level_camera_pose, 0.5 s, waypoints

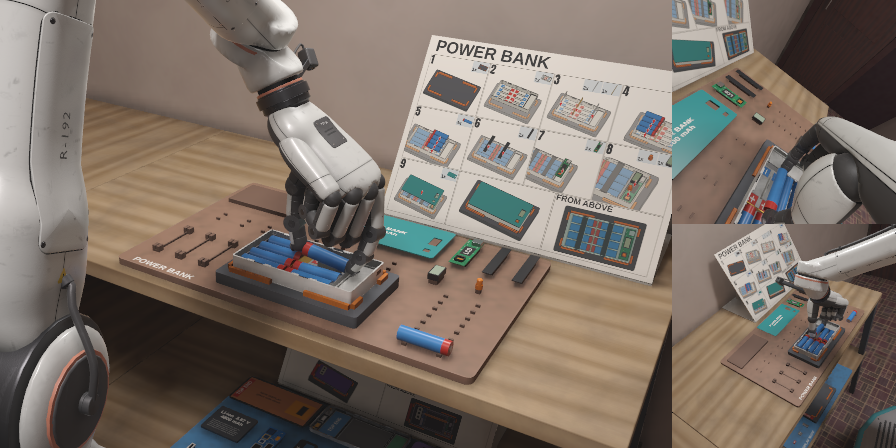R 9 463 902, -11 99 6, 86 13 -49, 39, tips 21 25 177, 21 106 178, 9 64 89, -14 60 80, -31 60 72. Camera 527, 2 43 90, 100 -4 0
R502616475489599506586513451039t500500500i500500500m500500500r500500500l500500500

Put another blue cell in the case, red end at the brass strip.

R502616475489599507586513451041t500499500i500501500l501499500
